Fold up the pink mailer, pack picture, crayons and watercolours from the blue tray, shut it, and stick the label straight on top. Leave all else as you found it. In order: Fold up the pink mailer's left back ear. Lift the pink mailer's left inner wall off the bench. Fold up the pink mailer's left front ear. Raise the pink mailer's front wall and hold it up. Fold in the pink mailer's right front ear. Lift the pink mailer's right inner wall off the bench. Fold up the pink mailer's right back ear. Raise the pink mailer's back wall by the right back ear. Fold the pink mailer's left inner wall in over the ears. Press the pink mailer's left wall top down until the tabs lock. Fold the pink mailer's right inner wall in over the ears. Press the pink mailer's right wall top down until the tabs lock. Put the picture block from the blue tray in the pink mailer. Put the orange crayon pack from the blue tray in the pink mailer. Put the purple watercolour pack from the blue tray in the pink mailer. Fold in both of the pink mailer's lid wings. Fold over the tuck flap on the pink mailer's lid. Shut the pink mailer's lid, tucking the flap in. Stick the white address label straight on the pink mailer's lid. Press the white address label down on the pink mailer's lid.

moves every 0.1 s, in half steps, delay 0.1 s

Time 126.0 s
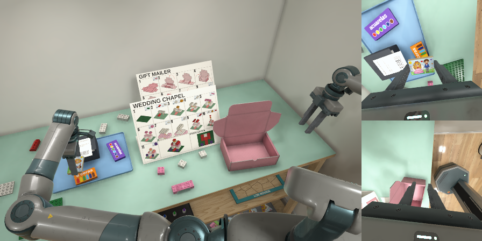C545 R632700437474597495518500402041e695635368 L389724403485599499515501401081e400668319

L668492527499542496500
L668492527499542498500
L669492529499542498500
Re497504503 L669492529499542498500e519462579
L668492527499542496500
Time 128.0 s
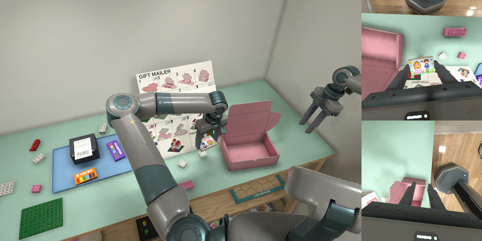C545 R632700437474597495518500402041e695635368 L530719430493599512411499454081e452639394

L661504547502542499500e643506561
L661504547502542499500e644514552
L659502548501534497500e647520544
L659504548501522497500e654520535
L652514547e653526527
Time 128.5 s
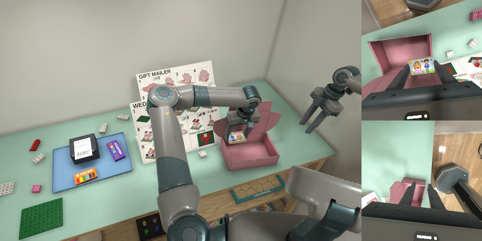C545 R632700437474597495518500402041e695635368 L564720441497599513402499481081e483640407

L640532543e650536519
L608538532
L561528518
hold
L501500502
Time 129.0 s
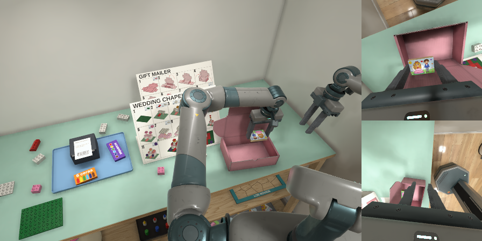C545 R632700437474597495518500402041e695635368 L589725448497599513401499484081e510646411

hold
hold
hold
hold
L496500500
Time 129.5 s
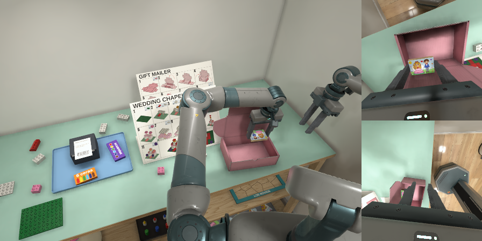C545 R632700437474597495518500402041e695635368 L589726448498599513401500484081e510646411

L493500499
hold
hold
hold
hold
L497538497
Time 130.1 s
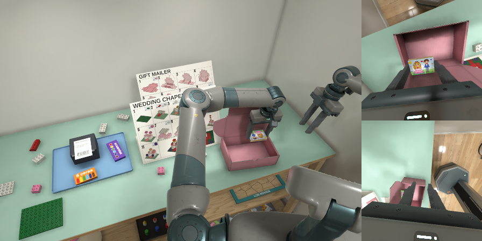C545 R632700437474597495518500402041e695635368 L588726449498599513401500484081e510646411

L494576496500498500500
L494600496
L494590496e509554507
L494574496502498499500e506542504
L496556495
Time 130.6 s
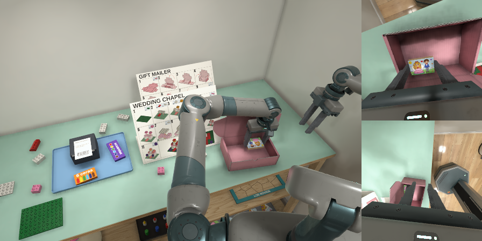C545 R632700437474597495518500402041e695635368 L587742448497599513402500483081e510655412

L497534497
hold
L497502499
hold
hold
L497498499500500500510
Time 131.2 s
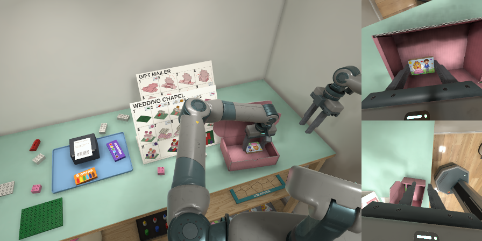C545 R632700437474597495518500402041e695635368 L587748448498599514402500482081e510659413

L497498499500500500508
hold
hold
L499480498
L499450498
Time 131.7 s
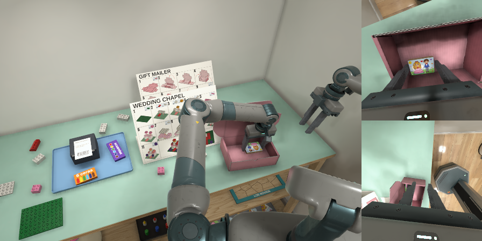C545 R632700437474597495518500402041e695635368 L587748448497599514402500482089e510659413

L499420498
L497406497e496452495
L479404491500498500500e480444493
L448404482500496500500e449438490
L407418468e409444487
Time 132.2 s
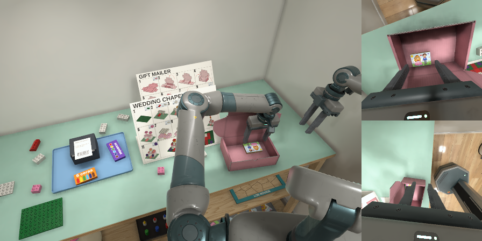C545 R632700437474597495518500402041e695635368 L586731447498599514402500481089e509650412

L373442456498494501500e377458483
L352466447498494501500e357474476
L344480444498492501500e349486468
L341484443498492501500e347490458
L341486441498492501500e350494448
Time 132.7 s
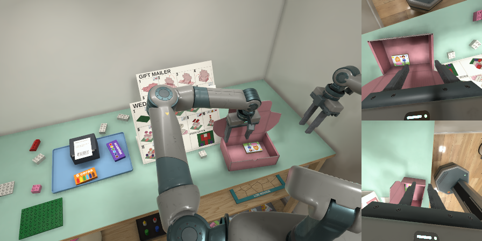C545 R632700437474597495518500402041e695635368 L558721438497599514403501477089e482640407

L339486442498492501500e352494437
L339486442498492501500
L339484444498492501500
L341486443498492501500
L341486443498492501500
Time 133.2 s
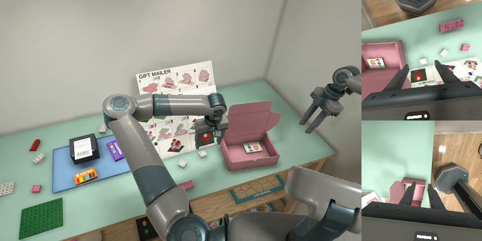C545 R632700437474597495518500402041e695635368 L524718427497599514404501472089e449639393

L340488446497492503500e372520390
L338488451499492503500
L337490458499492503500
L337492464498492501500
L333494470
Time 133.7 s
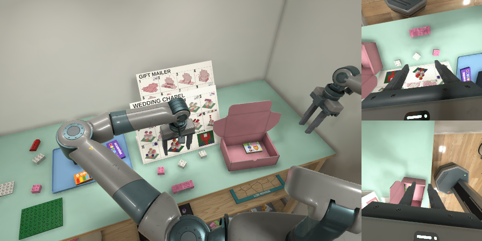C545 R632700436474597495518500402041e695635368 L490715416496599514406501467089e421645368

L332496475499494503500
L332498479499492503500
L334500478499492503500
L332502479499492503500
L332504479499492503500
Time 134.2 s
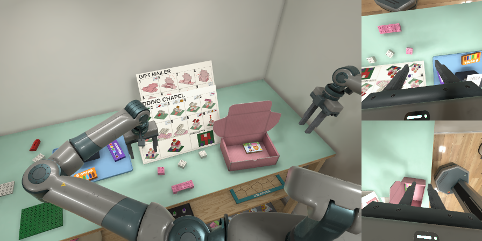C545 R632700437474597495518500402041e695635368 L455715412496599513407501462089e405657341

L332506479501492502500
L332506479501492502500
L332506479501492502500
Re497502503 L334506478499492503500e494532448
L332508479500492504500
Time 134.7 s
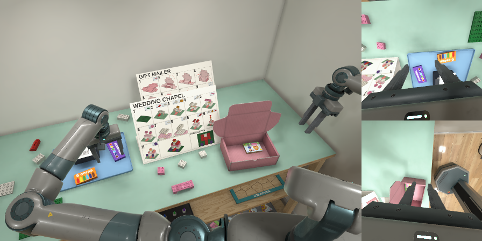C545 R632700437474597495518500402041e695635368 L420716408496599513410502457089e400666320

L342522482500492504500
L359548481
L396556483
L440540490
L474516495501498504500
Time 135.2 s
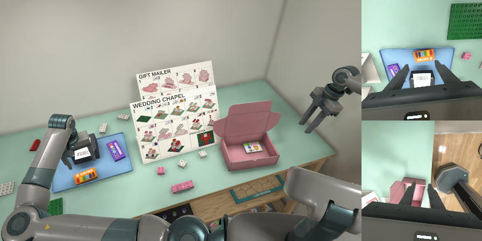C545 R631700437474597495518500402041e695635368 L391724404495599512411501454089e399671313

hold
hold
hold
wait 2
L504496499
hold
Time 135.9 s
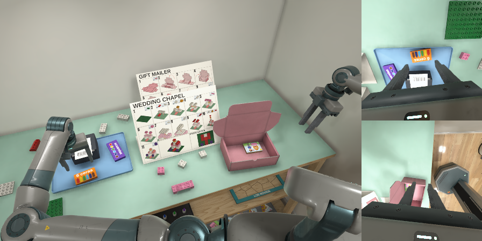C545 R632700437474597495518500402041e695635368 L389725404493599512412500453089e399671312

hold
hold
L503538497500498500514
L502578495
L503600492
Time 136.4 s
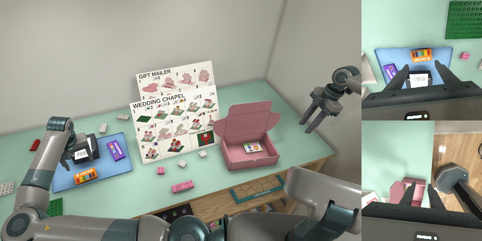C545 R632700437474597495518500402041e695635368 L389726404493599512412500453090e399671312

L502594495500498500500e501508497
L502574495e501508502
L503556497
L503534497
hold
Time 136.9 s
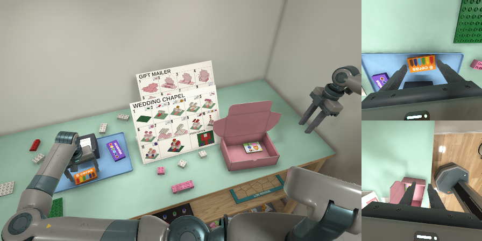C545 R632700437474597495518500402041e695635368 L389745404493599512412500452103e399673311

hold
hold
L501496497500500500475
hold
hold
